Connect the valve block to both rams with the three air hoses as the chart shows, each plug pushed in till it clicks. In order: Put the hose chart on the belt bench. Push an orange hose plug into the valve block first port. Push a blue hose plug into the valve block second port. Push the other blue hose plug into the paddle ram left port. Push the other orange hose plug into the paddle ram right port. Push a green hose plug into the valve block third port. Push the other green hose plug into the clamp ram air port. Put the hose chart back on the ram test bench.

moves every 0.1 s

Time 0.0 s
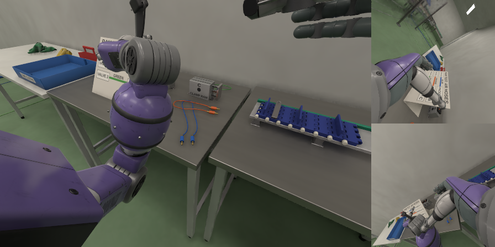C538 R520501292428523566568501574096t515488623i521606624m504606625r487607622e593541236 L461524367503502600598480497096t515512623i521394624m504394625r487393622e461589310 E541538

hold
R500498500 L500498500e508501497
R499493500e503488495 L500492500e523499491
R499486499e505478491 L500486499e533494486
R500479498e504473490 L500480499e535486485
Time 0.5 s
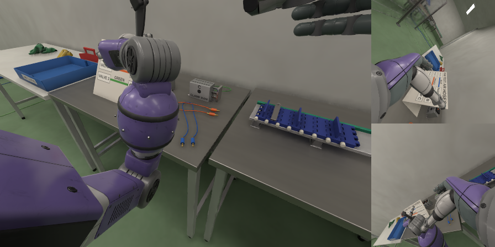C538 R521500292428523566568500574096t515488623i521606624m504606625r487607622e594540235 L462523367503502600598480497096t515512623i521394624m504394625r487393622e469591308 E541538

R500474499501500499500e503470491 L499474499501500499500e535479486
R499473500e502470491 L499473500e531475487
R500475499e501472492 L500474500e525475488
R500477499e500475492 L500477499e519476488
R500478499e500477492 L500478499e516477487
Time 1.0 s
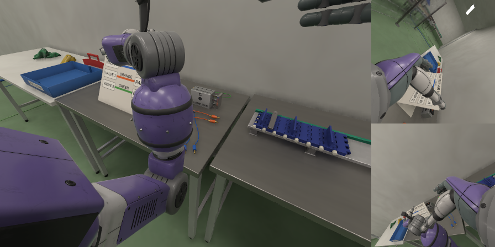C538 R522499294428523566568499574096t515488623i521606624m504606625r487607622e597535233 L463521369504501600598479496096t515512623i521394624m504394625r487393622e486589303 E541538

R500479500e500477491 L499479500e514476487
R500479500e499477490 L500479500e513475486
R499479499e499477490 L500479499e512475485
R499477499e498476489 L500478499e512473484
R500479500e498478488 L500479500e512472483
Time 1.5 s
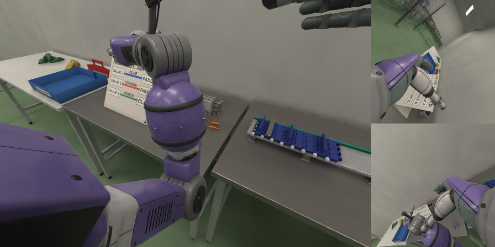C538 R525500297428523566568499574096t515488623i521606624m504606625r487607622e600535231 L466522372504501600598479497096t515512623i521394624m504394625r487393622e497588300 E541538

R501479500e497479487 L500479500e513471481
R501483501e497482485 L501483501e512472478
R502488502e497486483 L501489501e509475475
R503495503499500501500e497493486 L501496501500499501500e509482478
R502501502 L502502502499500501500e508492486
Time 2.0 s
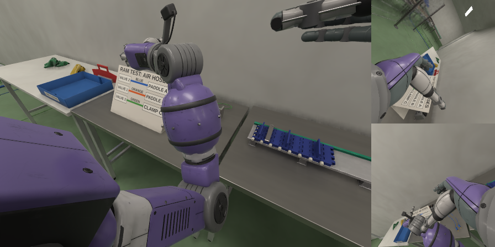C537 R531505304428523566568500574096t515488623i521606624m504606625r487607622e603540229 L472528379503501600598480497096t515512623i521394624m504394625r487393622e508587294 E541538

R502503502
hold
hold
hold
hold
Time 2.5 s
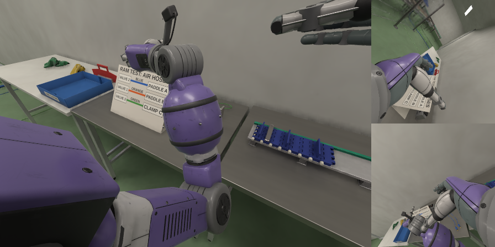C538 R531505304428523566568501574096t515488623i521606624m504606625r487607622e603540229 L472528379504502600598480497096t515512623i521394624m504394625r487393622e509586292 E541538

B501503500
B502506499
B503509498
B504513498
R499499500 B505516498
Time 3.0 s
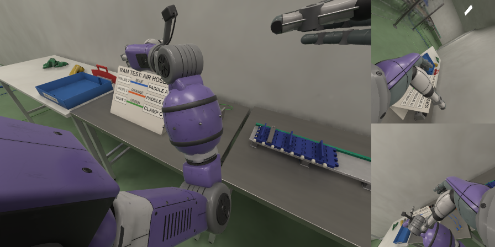C538 R531505304428523566568500574096t515488623i521606624m504606625r487607622e603540229 L472528379504502600598480497096t515512623i521394624m504394625r487393622e508586293 E541538

B506519497
B507521497
B508524496
B508527496
B509529496
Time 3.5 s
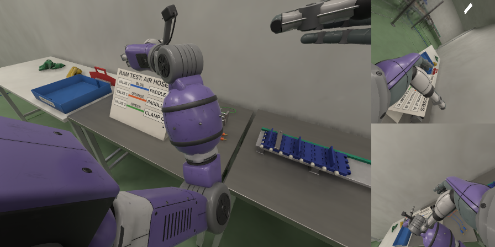C538 R531505304428523566568500574096t515488623i521606624m504606625r487607622e604540228 L472528379504502600598480497096t515512623i521394624m504394625r487393622e509586291 E541538

L499500500 B510532496
B511534495
B511536494
B511536494
B512537494
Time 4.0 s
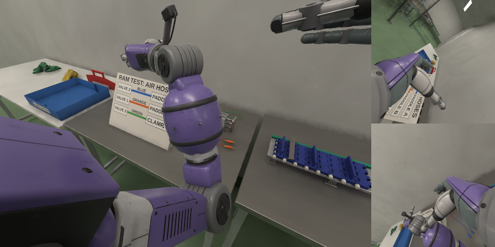C538 R531505304428523566568500574096t515488623i521606624m504606625r487607622e603540229 L472528379504502600598480497096t515512623i521394624m504394625r487393622e509586292 E541538

B513538494
B513539494
B513540494
B513541494
B512540495
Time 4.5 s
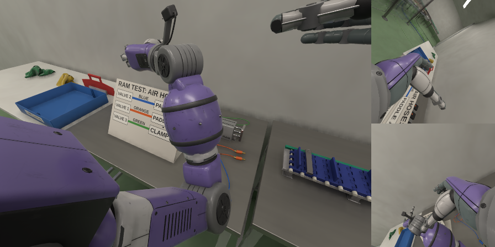C538 R531505303428523566568500574096t515488623i521606624m504606625r487607622e604540227 L472528379504502600598480497096t515512623i521394624m504394625r487393622e510586290 E541538

B512538495
B512537494
B512538494
B511536494
B511534495
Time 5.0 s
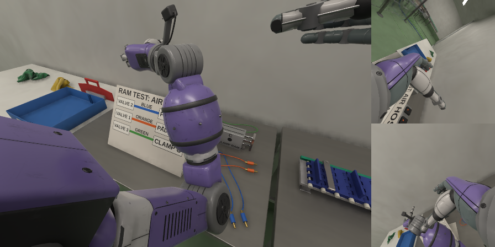C538 R531505303428523566568500574096t515488623i521606624m504606625r487607622e604540227 L472528379504502600598480497096t515512623i521394624m504394625r487393622e510586291 E541538

B511533495
B510530496
B509529496
B508526496
B507523496
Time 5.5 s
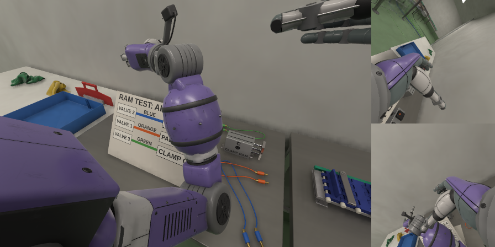C538 R531505303428523566568500574096t515488623i521606624m504606625r487607622e604540228 L472528379504502600598480497096t515512623i521394624m504394625r487393622e509586291 E541538

B506520497
B506517497
B505515498
B504512498
B502508499
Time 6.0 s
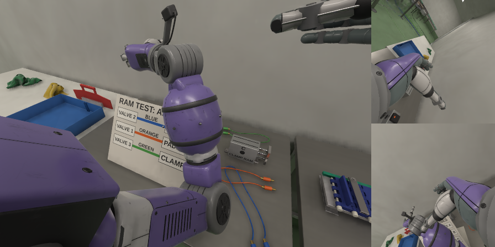C538 R531505303428523566568500574096t515488623i521606624m504606625r487607622e603540228 L472528379504502600598480497096t515512623i521394624m504394625r487393622e509586292 E541538

B501505499
hold
hold
hold
L499503503501504502500t500497501i500503501m500504500r500504500e487509503
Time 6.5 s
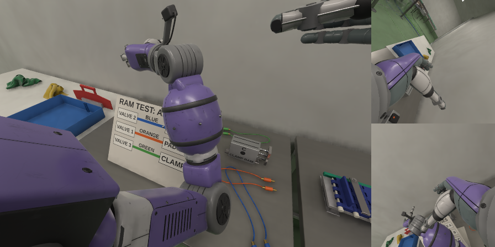C538 R531505303428523566568500574096t515488623i521606624m504606625r487607622e603540229 L472528379504501600598480496096t515512623i521394624m504394625r487393622e508586293 E541538

L497506506502508504500t500491501i500509501m500509500r500510500e472519506
L496509508502512507500t500488501i500511501m500512500r500512500e456526508
L496511510502514509500t500488500i500512500m500512500r500512500e443528508
L496512510503516510500t500489500i500511500m500512500r500512500e432527506
L497513510503516511500t500488500i500511500m500512500r500512500e428522503
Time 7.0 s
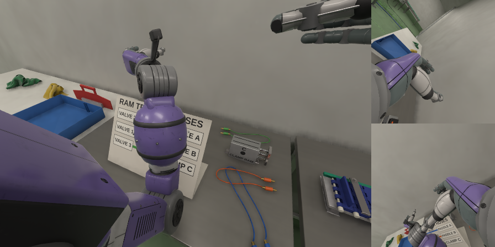C538 R531505303428523566568500574096t515488623i521606624m504606625r487607622e603540229 L471533384528499596596495472067t515495624i521413626m504412625r488412622e484599296 E541538

L498513510502516512500t500487500i500511500m500512500r500512500e430515500
L499512509501515512500t500488500i500511500m500512500r500512500e442508496
L499511508501515512500t500490500i500512500m500512500r500512500
L500512508500514513500t500491500i500505500m500505500r500505500
L500511508499513513500t500498500i500505500m500504500r500504500
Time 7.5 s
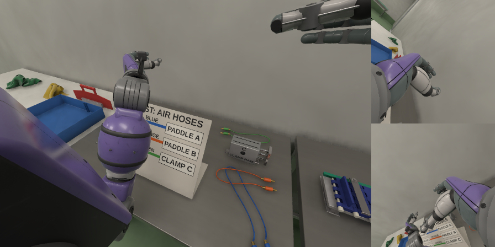C538 R531505304428523566568500574096t515488623i521606624m504606625r487607622e603540229 L472539388550506586585515450036t515479625i521428626m504428625r488428622e454604295 E541538

L501511507499513514500t500497500m500502500
L502510506499513514500t500493498i500507499m500504499
L502510506498513514500t500498500i500501500m500501500
L502509506496512514500
L503509505495512514500
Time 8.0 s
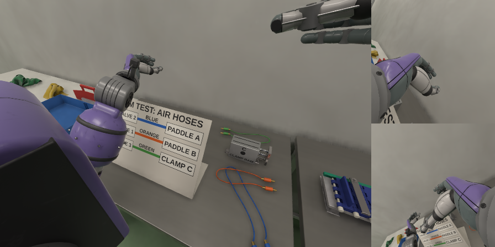C538 R531505303428523566568500574096t515488623i521606624m504606625r487607622e603540229 L474546391566526570562533429030t515476624i521431626m504431625r488430622e432598294 E541538

L504508505495512514500e461474506
L504508504494511515500
L503507503493511514500
L503507503492511514500
L504507503491510514500
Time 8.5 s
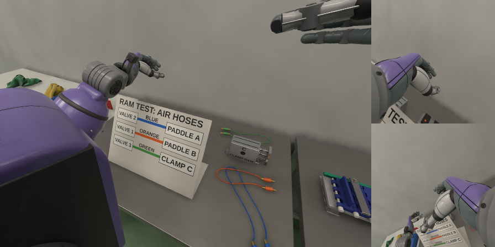C538 R531505304428523566568500574096t515488623i521606624m504606625r487607622e603540229 L476551392569552551536537414030t515476625i521431626m504430625r488430622e414583299 E541538

L503507503491510513500
L503506502490510512500
L503506502489510512500
L503507502489510512500
L502508501489510512500
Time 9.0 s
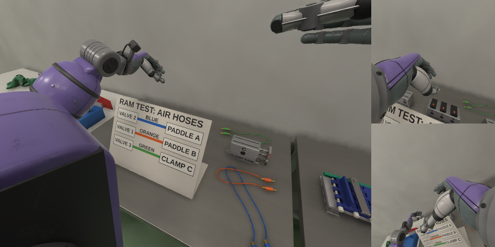C538 R531505304428523566568500574096t515488623i521606624m504606625r487607622e603540229 L478556392562574527512525404030t515476625i521431626m504430625r488430622e407566306 E541538

L501507501488510511500
L501507501488510511500
L502508501488510510500
L502509501487510510500
L501509501487511510500
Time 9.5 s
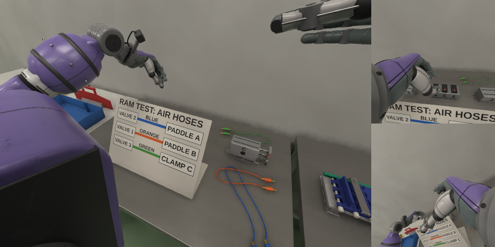C538 R531505304428523566568500574096t515488623i521606624m504606625r487607622e603540229 L478561391548588497490502401030t515476625i521431626m504430625r488430622e406547313 E541538

L500509501487511509500
L499510500487510508500e510442510
L499510500487510508500e517450511
L500511500486511508500e525458513
L501512500487511507500e529471516
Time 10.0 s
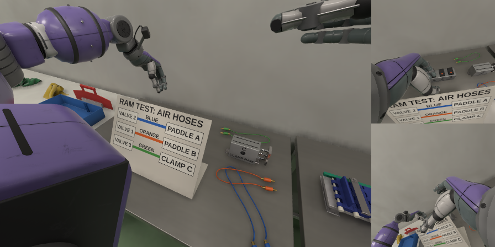C538 R531505303428523566568500574096t515488623i521606624m504606625r487607622e603540229 L477566390532590470474478406030t515476625i521431626m504430625r488430622e414520320 E541538

L501511500487511507500e532480517
L500513499486511507500
L500514499486511506500
L499514499487511505500
L499513498489510505500
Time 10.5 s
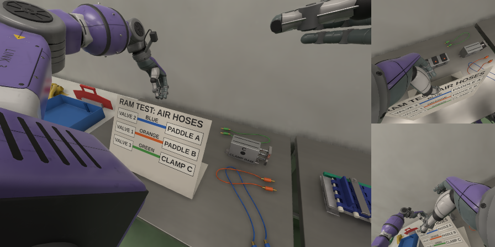C538 R531505304428523566568500574096t515488623i521606624m504606625r487607622e603540229 L476574389510580442459450424030t515476625i521431626m504430625r488430622e433515329 E541538

L499510498491508504500
L500507499494505503500
L500505499496504502500
hold
L499500500499500500500
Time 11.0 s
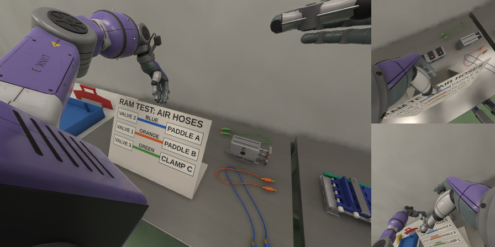C538 R531505304428523566568500574096t515488623i521606624m504606625r487607622e603540229 L476576388502576435455442432030t515476625i521431626m504430625r488430622e443518333 E541538

L500500500
hold
L500501500
L500507496
L499515491
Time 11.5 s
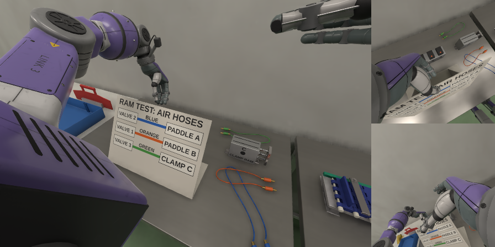C538 R531505304428523566568500574096t515488623i521606624m504606625r487607622e603540229 L476578387503575434455442432030t515476625i521431626m504430625r488430622e442518333 E541538

L496521489
L495522488
L495520490
L496516492
L497510495
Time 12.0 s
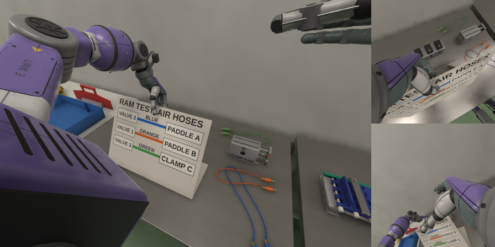C538 R531505304428523566568500574096t515488623i521606624m504606625r487607622e603540229 L474588382503575434455442432030t515476625i521431626m504430625r488430622e434520331 E541538

L498505497
L500502499
L500501500
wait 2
Lt500495500i500506500m500505500r500505500
L500499499
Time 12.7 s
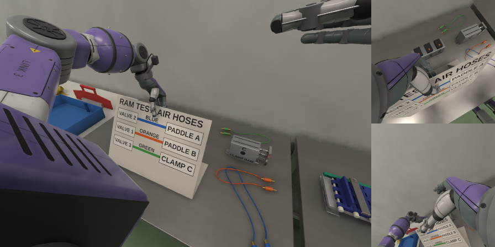C538 R531505304428523566568500574096t515488623i521606624m504606625r487607622e603540229 L473590381503575434455442432028t515475625i521432626m504432625r488431622e433520331 E541538

L500499499500500499500t500495500i500506500m500505500r500505500
Lt500495500i500506500m500505500r500505500
Lt500496500i500506500m500505500r500505500
Lt500495500i500507500m500505500r500505500
Lt500495500i500507500m500505500r500505500
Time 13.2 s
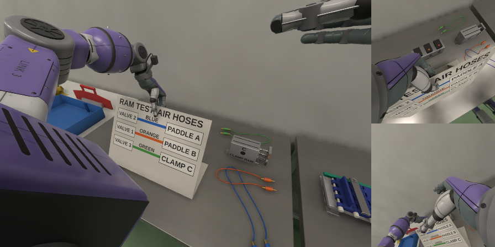C538 R531505304428523566568500574096t515488623i521606624m504606625r487607622e603540229 L473589381503575434455442432011t515467625i521442626m504440625r488440622e432520331 E541538

Lt500495500i500507500m500505500r500505500
Lt500500499i500505499m500505500r500505500
Lm500506500r500505500
Lt500491497i500506498m500502499r500508500
Lt502473490i499515494m500505496r500507500
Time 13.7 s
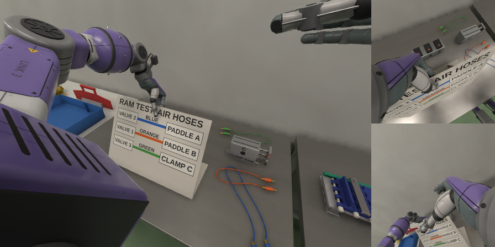C538 R531505304428523566568500574096t515488623i521606624m504606625r487607622e603540229 L473589381503575434455442432003t515466624i521449625m504448626r487447622e432521331 E541538

Lt505460479i497523488m501508494
Lt506458475i495527485m501509494r501507496
Lm500508496r502509495
Lt505460476i495528484
L499499500m500507496
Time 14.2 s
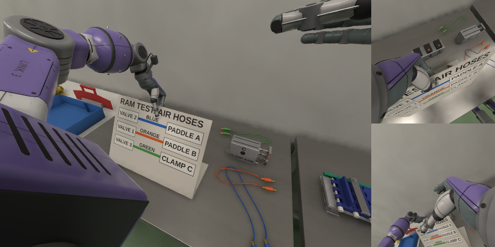C538 R531505304428523566568500574096t515488623i521606624m504606625r487607622e603540229 L473589381504575434455443432000t516462623i521450626m503450623r487451622e432520331 E541538

L499497500r502508496
L500494500
L500488500
L500474500
L500462500
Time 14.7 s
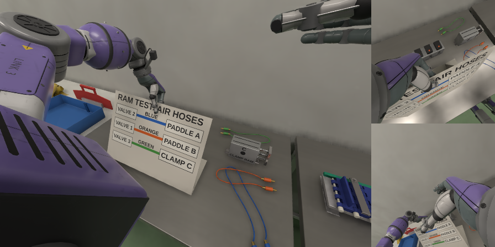C538 R531505304428523566568500574096t515488623i521606624m504606625r487607622e603540229 L473584381504575434455443432000t516462624i522449626m504450623r487452622e431518330 E541538

L501468500
L500483500
L500494500
hold
hold
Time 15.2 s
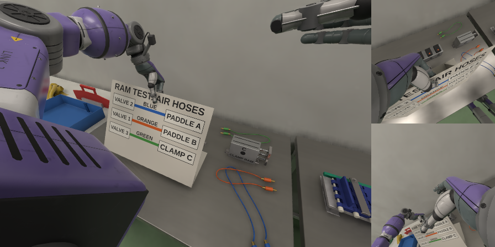C538 R531505304428523566568500574096t515488623i521606624m504606625r487607622e603540229 L473575381504575434455443432000t516462624i522449626m504450622r487452622e431515329 E541538

hold
L501497488499499500500m501506498
L502495474499497500500
L503493461499496499500
L504493451499495498500
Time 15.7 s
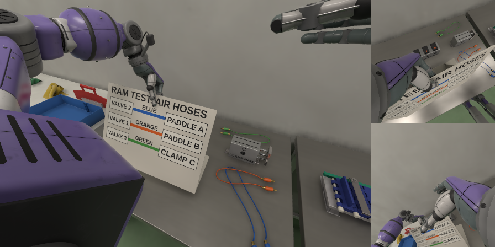C538 R531505304428523566567500574096t515488623i521606624m504606625r487607622e603540229 L474573371507575434457443430000t516462624i522449626m504450623r487452622e420517323 E541538

L506494448498494498500
L509496448498494498500
L511498447498494498500
L511499450498494498500
L510501457498495498500
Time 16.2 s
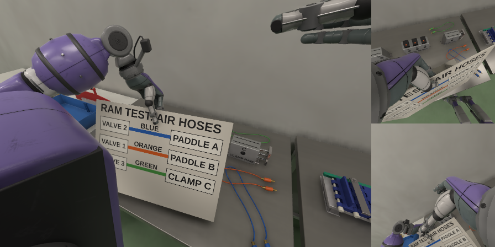C538 R531505304428523566568500574096t515488623i521606624m504606625r487607622e603540229 L478571346516574435462444426000t516462624i522449626m504450623r488453621e406548313 E541538

L509503466498496499500
L508503477497497499500
L506501486498498499500i496529483
L503500493
hold
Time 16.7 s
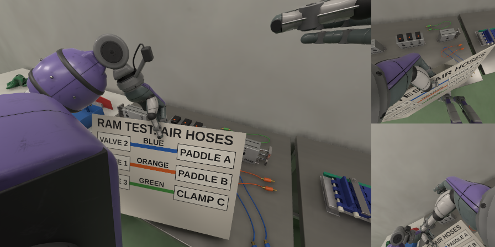C538 R531505304428523566568500574096t515488623i521606624m504606625r487607622e603540229 L483572332522573435465444425000t516462624i522449626m504451623r488453621e405556309 E541538

hold
hold
L500500500 B500498498
B501493491
B503486482
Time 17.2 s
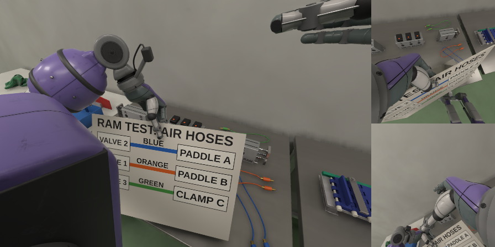C538 R531505304428523566568500574096t515488623i521606624m504606625r487607622e604540228 L483573332522573435465444425000t516462624i521449626m504451623r488453621e406556309 E541538

B504479472
B505473465
B505468461
B506467459
B505467459
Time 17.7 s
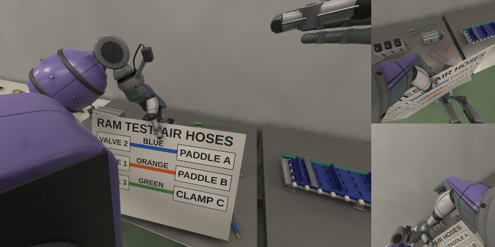C538 R531505304428523566568500574096t515488623i521606624m504606625r487607622e603540229 L483572332522573435465444425000t516462624i521449626m504451623r488453621e405556310 E541538

B505470461
B504473466
B504479473
B503486482
B501494492
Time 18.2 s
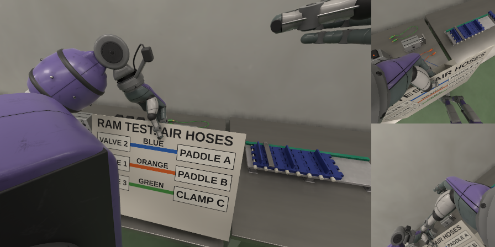C537 R531505304428522566568500574096t515488623i521606624m504606625r487607622e602540229 L483572332522573435465444425000t516462624i521450626m504451623r488453621e405556310 E541538

hold
hold
hold
hold
hold
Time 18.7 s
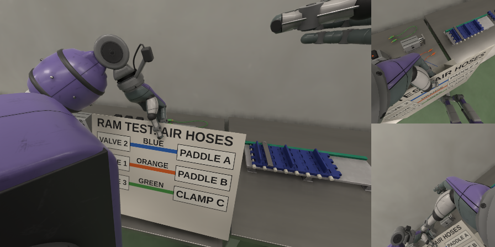C538 R531505304428523566568500574096t515488623i521606624m504606625r487607622e603540229 L483572332522573435465444425000t516462624i521449626m504451623r488453621e406556309 E541538

hold
hold
L498498494498498497500
L498497488497496493500
L503497483495494489500
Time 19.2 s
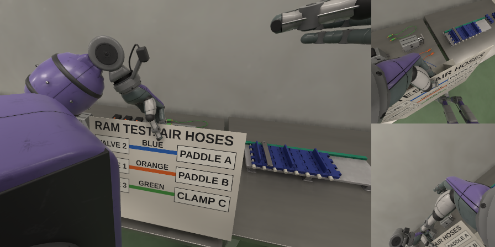C538 R531505304428523566568500574096t515488623i521606624m504606625r487607622e603540229 L483572330528570434465444425000t516462624i521449626m505451623r488453621e405562307 E541538

L510497482494493486500
L525499486494492486500
L539500492494493488500t504460476i496530482m500505497
L548499498495495491500
L552498501497497494500
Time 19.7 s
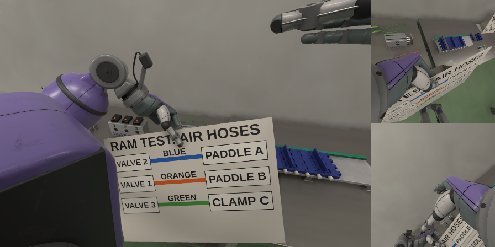C538 R531505304428523566568500574096t515488623i521606624m504606625r487607622e603540229 L499571323549555433462445426000t516462624i521449626m504451623r488453621e408569305 E541538

L549498502e513475530
L544498503499499498500e519479529
L543498504499499499500e531496528
L543498505500499501500e544513526
L547497504500500502500
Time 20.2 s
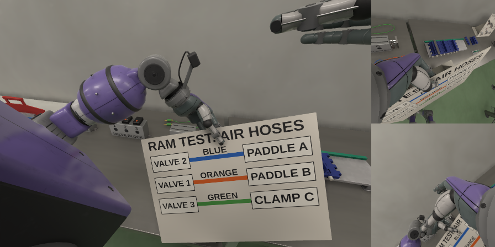C538 R531505304428523566568500574096t515488623i521606624m504606625r487607622e603540229 L523570324551554432461444427000t516462624i521449626m504451623r488454621e423564321 E541538

L551497504501501502500
L554498503501502503500
L554499502501502505500
L554500503502503505500
L553501503502503506500
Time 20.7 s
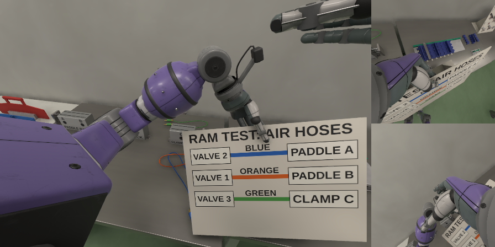C538 R531505304428523566568500574096t515488623i521606624m504606625r487607622e603540229 L548570325544558432462443427000t516462624i521449626m504451623r488454621e457567330 E541538

L552503503502503506500
L553505503502503506500m501504498r501505497
L554507504503503507500
L553508505503503507500
L551508505503504507500
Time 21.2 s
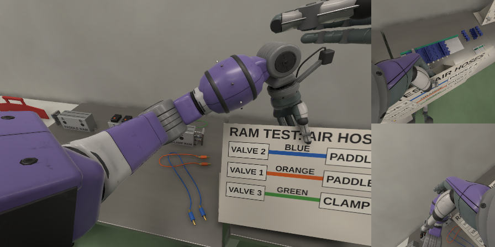C538 R531505304428523566568500574096t515488623i521606624m504606625r487607622e603540229 L579573327530567432465441427000t516462624i521450626m505450623r487453621e489559328 E541538

L542508504502503506500
L531507503502502505500
L521506503501501503500
L514504503501500502500
hold
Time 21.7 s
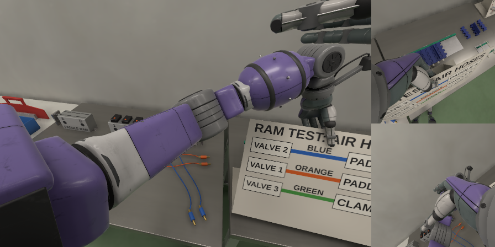C538 R531505304428523566568500574096t515488623i521606624m504606625r487607622e603540229 L595577328521571433467440427000t515462624i521450626m505450623r487453621e507549320 E541538

Lt505460477i496531481
hold
hold
hold
hold
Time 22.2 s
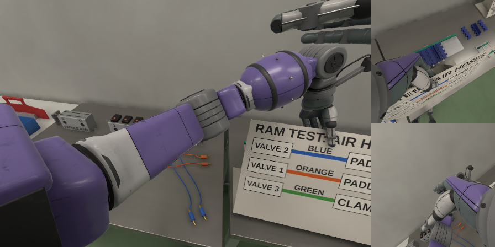C538 R531505303428523566568500574096t515488623i521606624m504606625r487607622e603540229 L595577328521571433467441426000t515462624i521450626m505450623r487452621e507549320 E541538

L499500499
L498501497499498500500
L497502496499497500500
L497502495500497500500
L498502496500498500500
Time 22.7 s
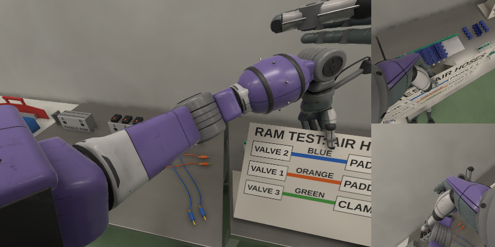C538 R531505303428523566568500574096t515488623i521606624m504606625r487607622e603540229 L594578327523571434469441425000t515462624i521450626m505450623r487452621e506552321 E541538

L498504498
L499505499
L500505500499500500500
L500505500
L500505500
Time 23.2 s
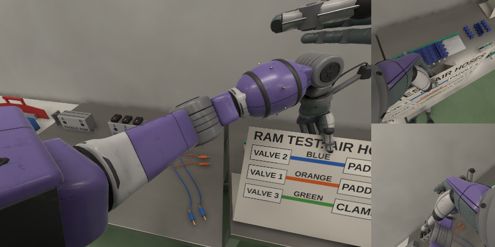C538 R531505304428523566568500574096t515488623i521606624m504606625r487607622e603540229 L594580326524571434470441425000t515462624i521450626m505450623r487452621e505554321 E541538

L500505500
L500505500
L500505500m500504499
L500505500
L499505500
